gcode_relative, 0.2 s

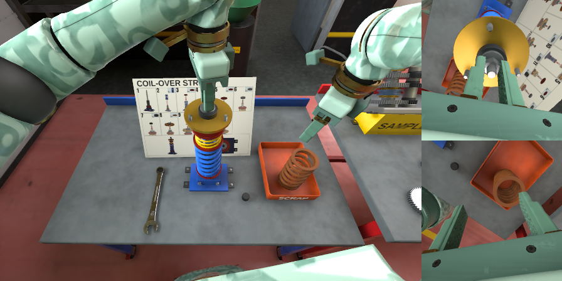R 394 -302 308, 9 7 -99, 64 -77 0, 70. L 454 -59 372, 1 1 -100, 100 7 1, 18. Base. Head -10 53. Camera 149 -13 640, 59 -11 -80, -17 -98 0

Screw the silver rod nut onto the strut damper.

T2 G91 G1 X-0.8 Y0.2 Z-0.1 A0.1 B0.0 C0.2 S29.2
